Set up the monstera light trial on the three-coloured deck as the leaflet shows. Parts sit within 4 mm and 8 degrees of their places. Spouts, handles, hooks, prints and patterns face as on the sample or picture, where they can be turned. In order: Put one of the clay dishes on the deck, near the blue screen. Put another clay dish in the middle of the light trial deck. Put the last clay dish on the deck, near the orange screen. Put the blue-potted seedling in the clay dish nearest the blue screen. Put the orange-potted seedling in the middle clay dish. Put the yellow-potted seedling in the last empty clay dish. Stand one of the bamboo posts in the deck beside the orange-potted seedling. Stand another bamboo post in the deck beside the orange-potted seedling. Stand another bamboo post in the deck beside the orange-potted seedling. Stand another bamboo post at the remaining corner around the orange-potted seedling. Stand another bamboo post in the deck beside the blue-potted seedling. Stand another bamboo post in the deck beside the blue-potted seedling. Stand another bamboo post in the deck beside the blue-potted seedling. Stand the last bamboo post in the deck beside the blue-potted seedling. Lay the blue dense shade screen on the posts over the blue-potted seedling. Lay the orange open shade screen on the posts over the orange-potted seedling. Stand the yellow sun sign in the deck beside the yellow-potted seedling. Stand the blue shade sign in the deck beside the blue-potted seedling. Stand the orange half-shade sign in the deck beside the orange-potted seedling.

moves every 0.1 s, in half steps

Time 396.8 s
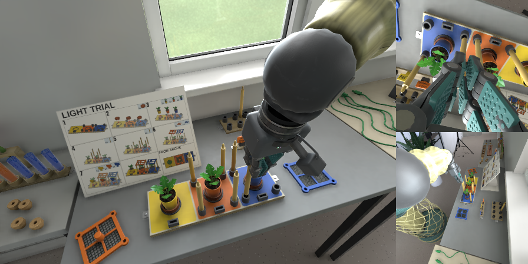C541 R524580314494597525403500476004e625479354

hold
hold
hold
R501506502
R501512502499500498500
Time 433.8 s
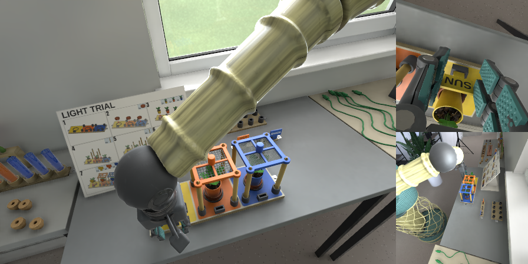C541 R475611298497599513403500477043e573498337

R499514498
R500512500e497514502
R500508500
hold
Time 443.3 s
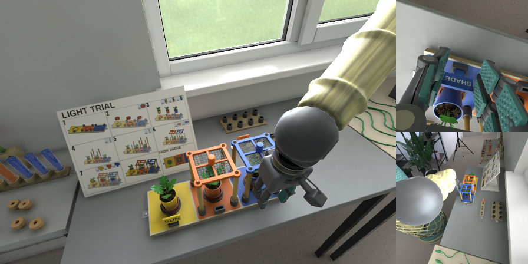C541 R536609313497599514403501476043e627492359

R502512499
R500514500
R500512500
hold
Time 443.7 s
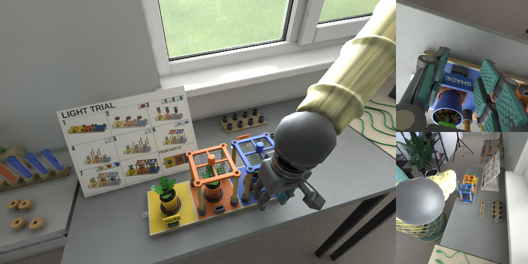C541 R536612313497599514403500476043e626494359

hold
hold
R500500500500500500505
hold
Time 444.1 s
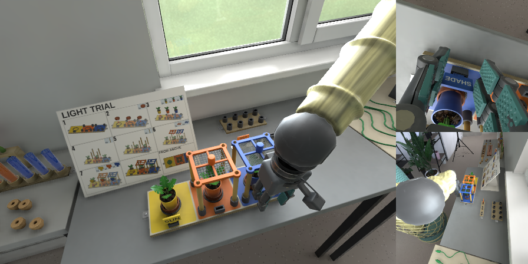C541 R536612313497599514403500476043e626494359

hold
hold
R501490497e503500501
R500474493e506490498
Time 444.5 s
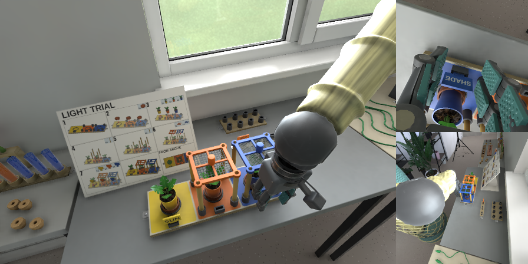C541 R536611313497599514403500476048e626494359

R502450484e513470494
R507424474e518454488
R511410469499494498500e521450484
R510412472499486496500e524452486
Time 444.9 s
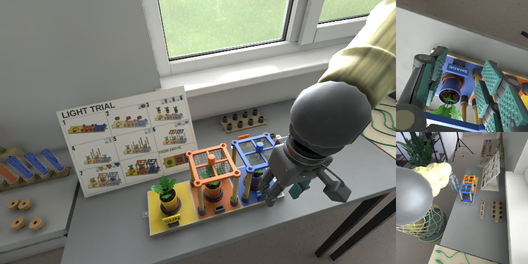C541 R538594308497599514404501473048e630485357

R511422483498468494500e531462489
R513432494496444491500e540472495
R512446514495430489500e544490502
R505462540493428490500e548506507
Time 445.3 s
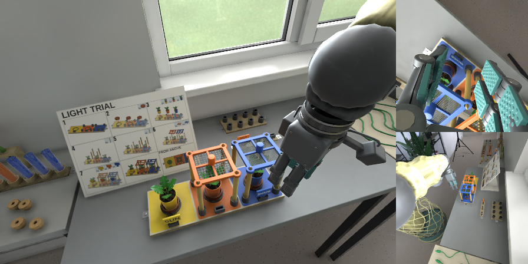C541 R540582307498599511419505441048e638479356

R499476560493428490500e548518511
R495484565494426492500e539524512
R493488565496426493500e531526511
R491488563494426494500e525526510
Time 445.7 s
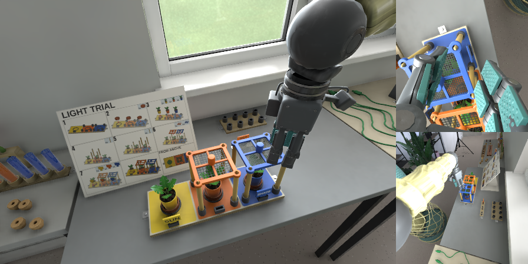C541 R539577323499600505470504405048e647484358

R490490564494426494500e524526511
R491490566495426496500e518526510
R490490564494426499500e514526507
R490492564494426499500e510526508
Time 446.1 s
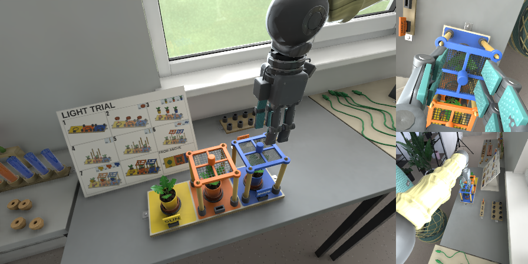C541 R537575337500600499525499403048e651490360

R488494565494426499500e506526508
R488492565494424499500e503524508
R490494564494426502500e502522506
R488492565492426503500e497524507
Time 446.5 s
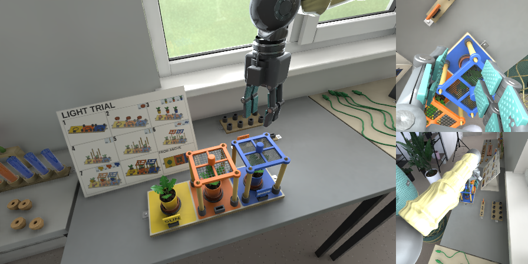C541 R534573352501600494572495431048e652495362

R488498565492426503500e493528507
R488502565493426504500e490528507
R490508564494426506500e490528507
R489512563493426507500e486530507
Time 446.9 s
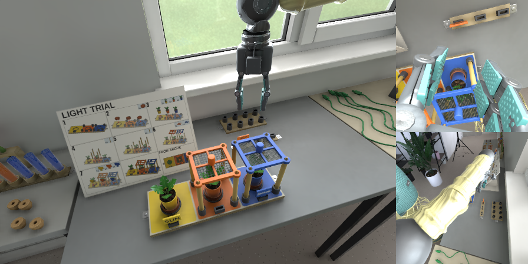C541 R532574366502599489598496481048e650501364

R488524558493428507500e483532507
R489536555493432507500e480534506
R491552549496450505500e480538506
R494572542499476503500e478544507
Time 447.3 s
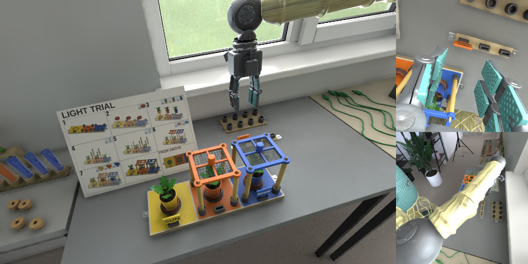C541 R529583378503599486597500523048e645509365

R495588529e484542505
R498596516e489544505
R499582503e495538503
R502554496
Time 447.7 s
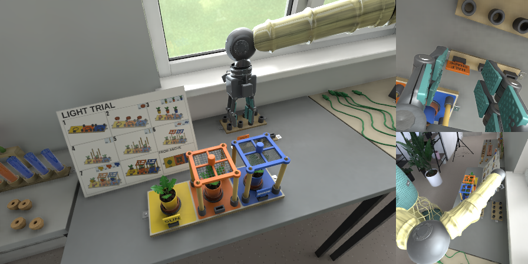C541 R529602381503599486597500524048e643518366

R501528494
R499510496
hold
hold
R501510497500498500504
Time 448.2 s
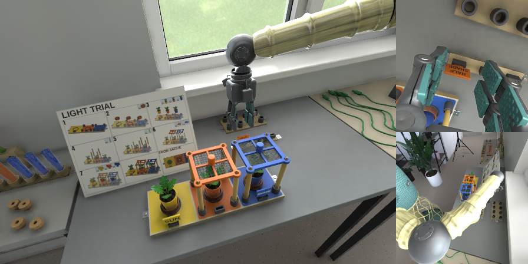C541 R529604381503599486597500524048e642520366

R498520494
R497528492
R498528494
R501528494
